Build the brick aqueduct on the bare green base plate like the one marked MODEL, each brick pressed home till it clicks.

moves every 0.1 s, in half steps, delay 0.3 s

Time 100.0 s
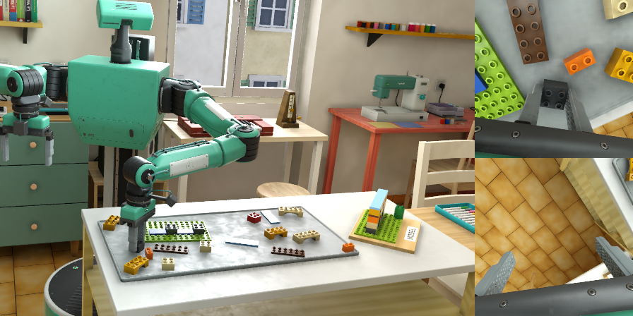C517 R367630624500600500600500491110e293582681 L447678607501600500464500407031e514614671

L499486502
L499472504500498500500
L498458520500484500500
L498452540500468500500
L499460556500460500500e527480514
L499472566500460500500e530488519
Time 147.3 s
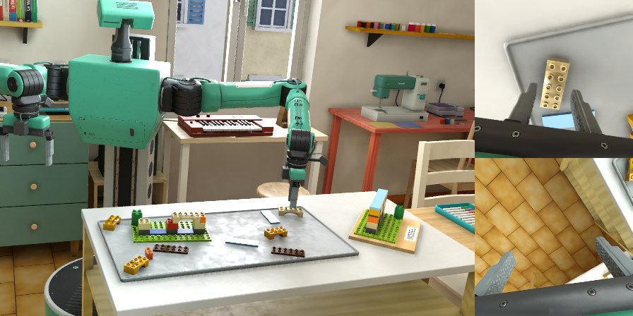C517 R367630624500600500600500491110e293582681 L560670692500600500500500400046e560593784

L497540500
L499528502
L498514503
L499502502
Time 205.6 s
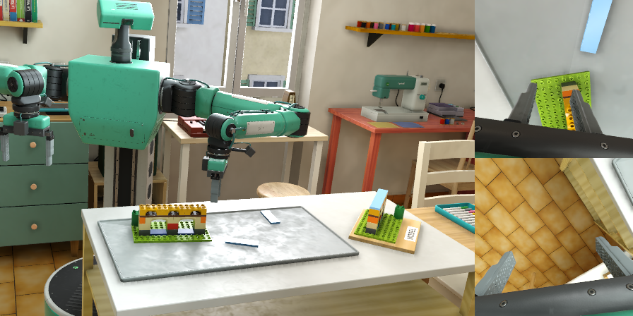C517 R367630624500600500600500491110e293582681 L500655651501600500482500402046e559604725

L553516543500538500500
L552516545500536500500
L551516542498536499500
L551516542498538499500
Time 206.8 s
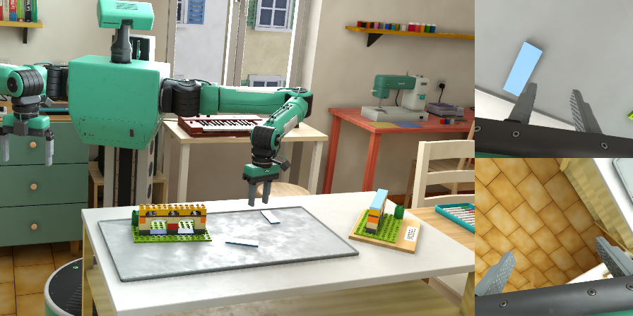C517 R367630624500600500600500491110e293582681 L534666676500600500416500445046e564597765

L518506516500522500500
L505500506
hold
hold
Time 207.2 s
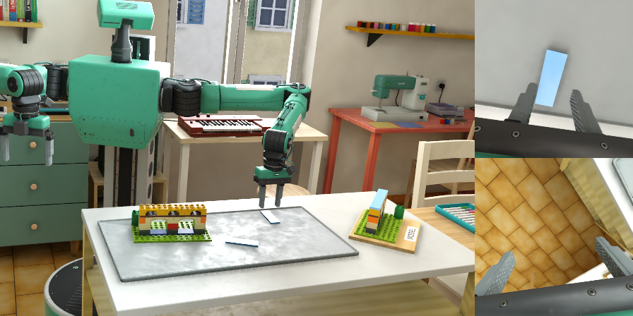C517 R367630624500600500600500491110e293582681 L542670683500600500405501468046e563595772

hold
L498524499
L500548497
L498548499
L497530500
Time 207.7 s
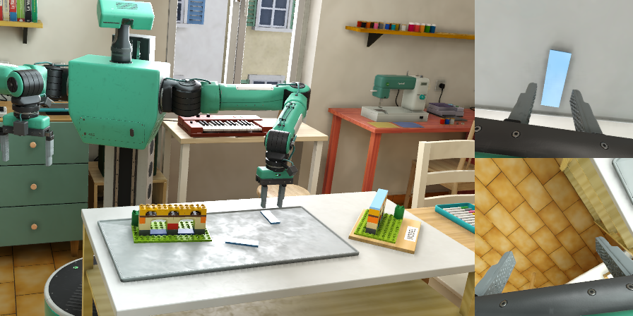C517 R367630624500600500600500491110e293582681 L542670683500600500405500469046e563595771

L498514503
L499502502498500499500
L499498502498500499460
L499498502500500500460
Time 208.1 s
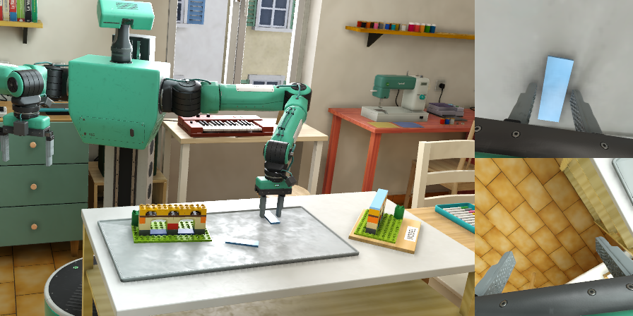C517 R367630624500600500600500491110e293582681 L542680682500600501405500469046e563595768

L500498503500500500467
hold
hold
hold
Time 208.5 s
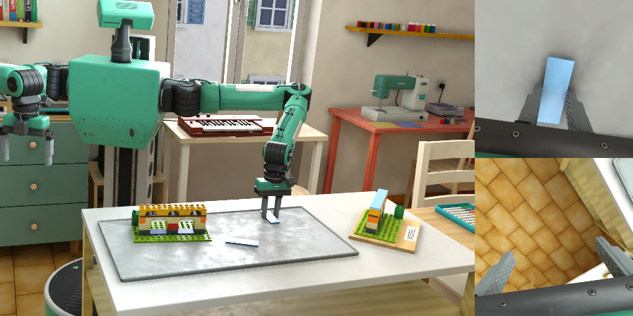C517 R367630624500600500600500491110e293582681 L542680682500600500405500469031e563595768

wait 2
L499486502
L497472500501496498500
L487450493500484500500
L475434487500472500500
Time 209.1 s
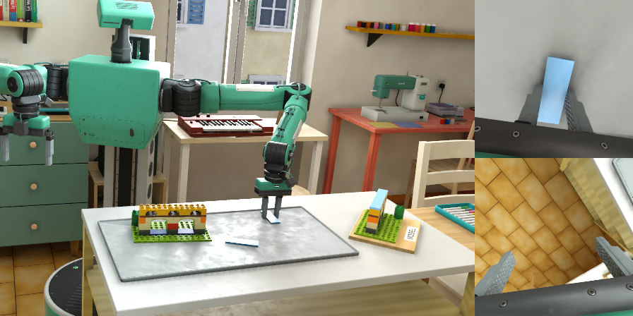C517 R367630624500600500600500491110e293582681 L542679682500600500405500469031e563595769

L462432477500466500500
L453440469500464500500
L447448464500462500500
L444452462500462500500
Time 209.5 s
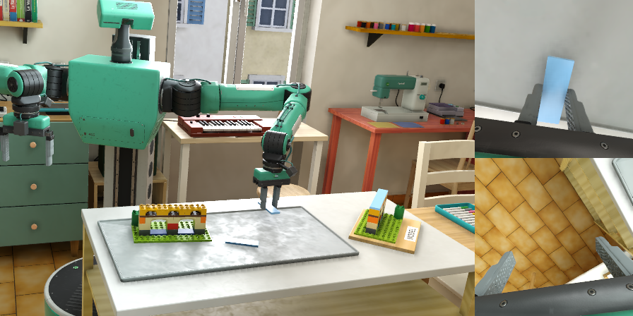C517 R367630624500600500600500491110e293582681 L538667680501600500412501453031e563595768

L440456459500464500500
L438460460499464502500
L438464460499464502500
L438466460500462500500
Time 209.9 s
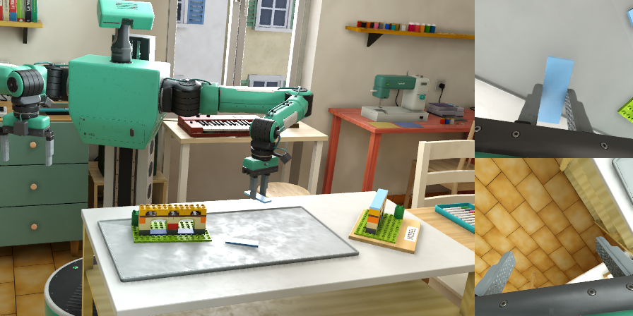C517 R367630624500600500600500491110e293582681 L527657671501600500428501431031e564598756

L437468457500462500500
L436470456500464500500
L436474456500464500500
L434476455500462500500
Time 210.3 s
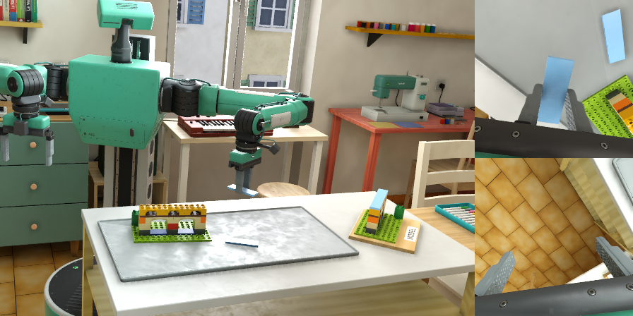C517 R367630624500600500600500491110e293582681 L514650662501600500449501414031e563601741

L433480456499462502500e476504416
L431484455499464502500e471500417
L434486455499464502500e469500421
L433492456500464500500
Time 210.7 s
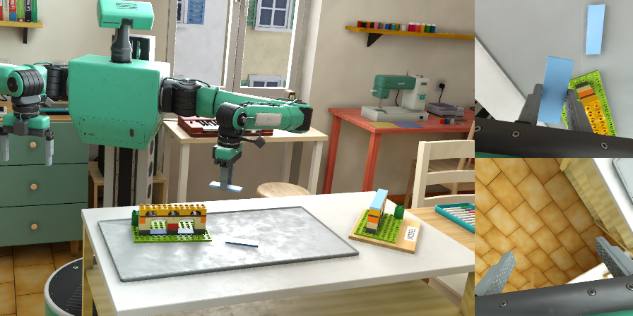C517 R367630624500600500600500491110e293582681 L501646653501600501473501404031e559603724

L434502455500464500500
L437514457500464500500
L449530468497462500500
L467540481497464500500
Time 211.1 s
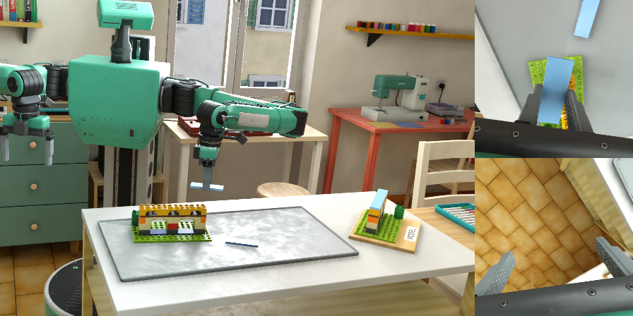C517 R367630624500600500600500491110e293582681 L487645643501600501499501400031e551604708

L486536492500478500500
L496526499500492500500
L499512502
hold
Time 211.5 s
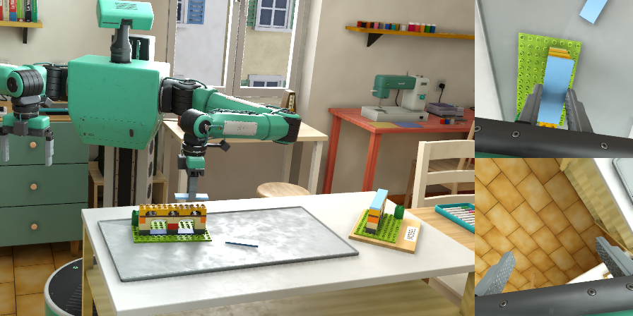C517 R367630624500600500600500491110e293582681 L479652638501600500522500403031e547607701

hold
L499504502
L497510500
L497512500500502497500
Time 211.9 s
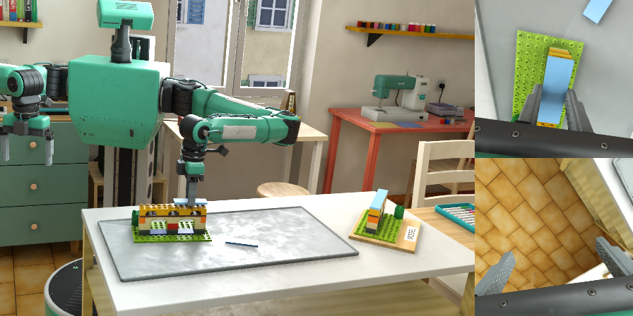C517 R367630624500600500600500491110e293582681 L479654638501600500523500403031e547607701

L498508503
L498504503500500500500
hold
hold
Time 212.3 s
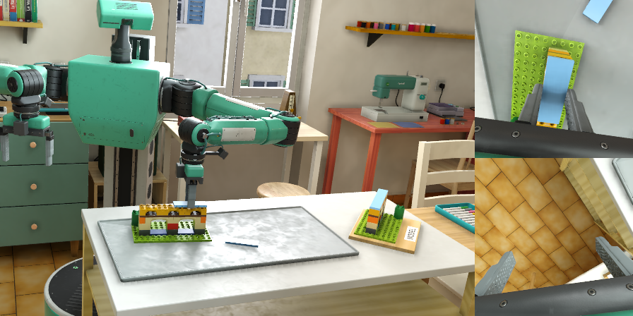C517 R367630624500600500600500491110e293582681 L479656637502600500522500402031e547608700

hold
L499502502500500500510
L499502502500500500507
hold
hold
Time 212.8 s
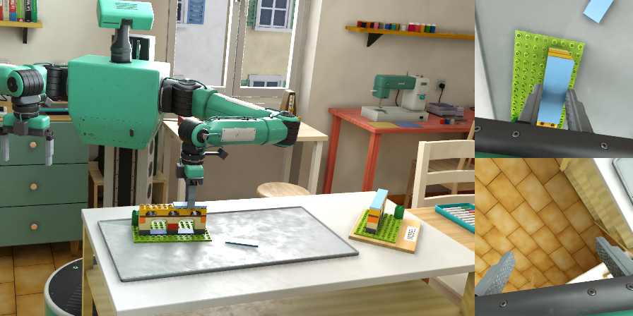C517 R367630624500600500600500491110e293582681 L479656637501600500523500403032e547608701

L498490503
L499480504
L500478503
L500484503
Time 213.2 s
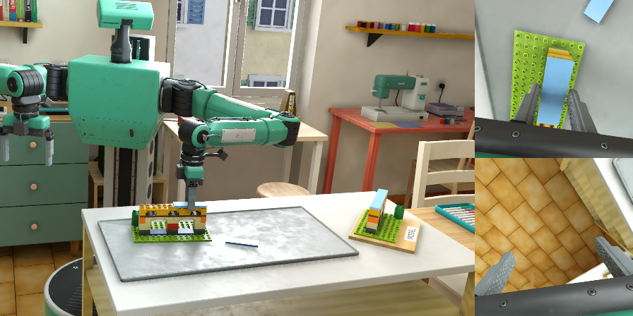C517 R367630624500600500600500491110e293582681 L479657637501600500523500403038e547608701

hold
hold
L499498502499500502472
hold
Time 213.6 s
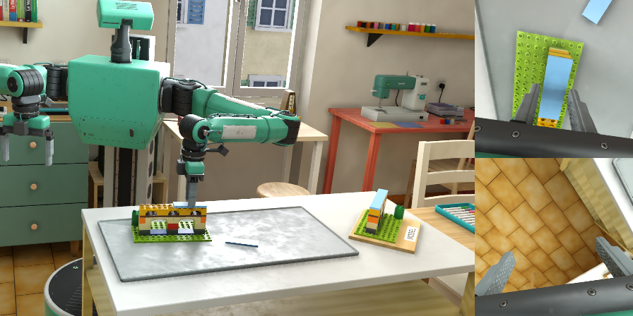C517 R367630624500600500600500491110e293582681 L480654638501600500523500403038e547607701

L498498503500500500500
hold
hold
L499504502
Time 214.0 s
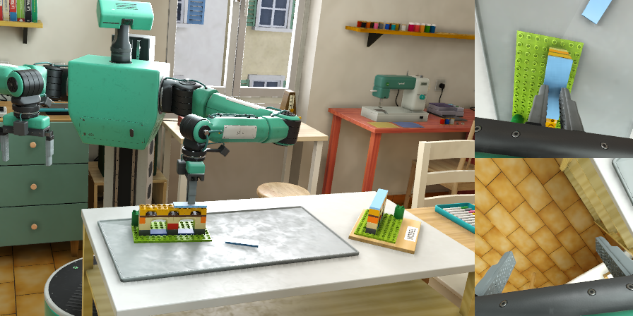C517 R367630624500600500600500491110e293582681 L480654638500600500523500403010e547607701

L499514502
L499524502
L499532502
L499542502
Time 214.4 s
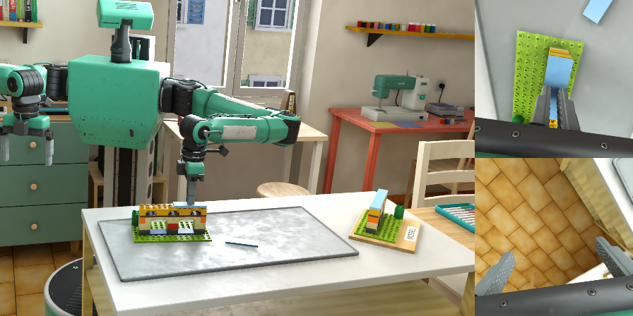C517 R367630624500600500600500491110e293582681 L479655638501600500522500403010e547608701

L499546502e500508500
L499546502
hold
hold
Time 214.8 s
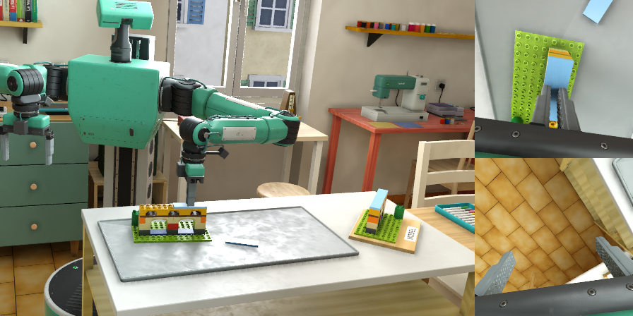C517 R367630625500600500600500491110e294582681 L479656638501600498523498403010e547608701

hold
L499518502
L503492502
L526476499500508500500
L552470496497514500536
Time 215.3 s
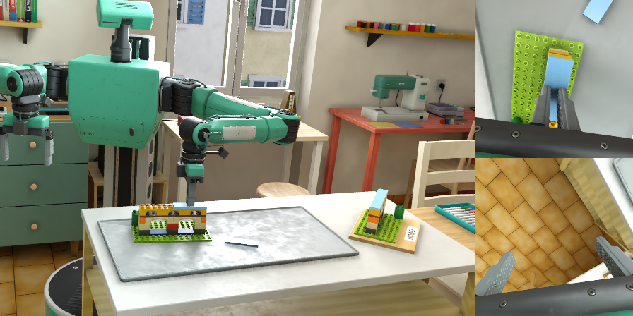C517 R366630625500600500600500491110e294582681 L479656638501600499523499403010e547608701

L578482495499518502500
L595502492500518500500
L601520487500518500500
L599532485498520499500
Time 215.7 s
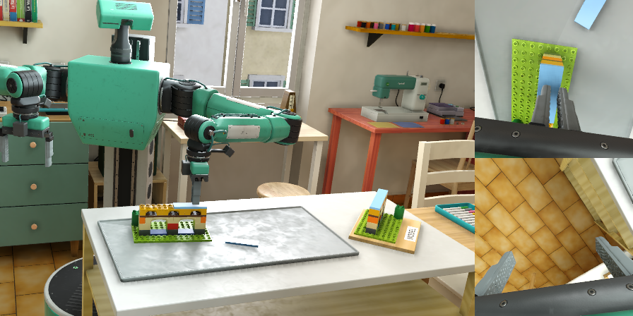C517 R367630624500600500600500490110e293582681 L487652636501600500516500401030e550606706

L594544486498520499500
L584556489500518497500
L559560493501518498500e505504511
L534554497500518500500
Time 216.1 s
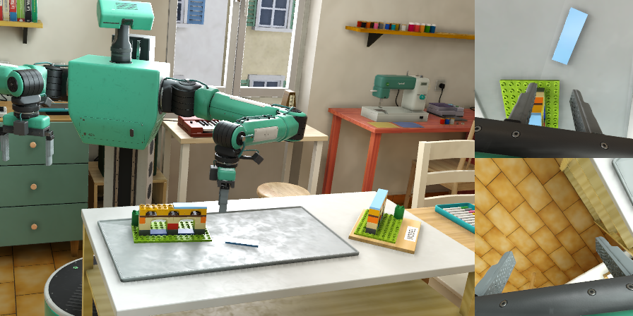C517 R367630624500600500600500491110e293582681 L508657633500600500502500400046e555607715

L513532499498512499500
hold
hold
hold
